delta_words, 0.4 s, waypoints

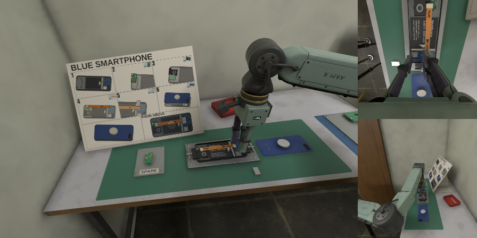R 139 392 381, -10 99 -1, -6 0 100, 23. Camera 443, -6 60 80, 99 11 0

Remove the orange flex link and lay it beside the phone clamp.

R left 12 down 4 away 25 cw 1 close 4
